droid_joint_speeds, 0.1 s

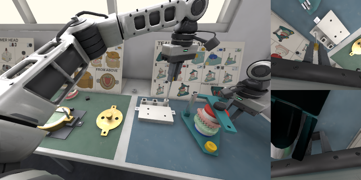R joints 97 40 -95 84 95 -91 -90, 509 -209 14, 0 0 -100, 71 70 0, 22. L joints 111 12 -88 70 107 -103 -74, 482 35 158, 0 0 -100, -72 70 0, 12. Torso joints 236. Base. Camera 121 36 327, 75 33 -57, 40 -91 0

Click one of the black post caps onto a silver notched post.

[0.00, 0.01, 0.00, 0.01, 0.00, 0.00, 0.00, 1.00, 0.37, -0.32, 0.00, 0.05, 0.39, -0.06, 0.10, 1.00, 0.000, 0.000, 0.000, 0.00]
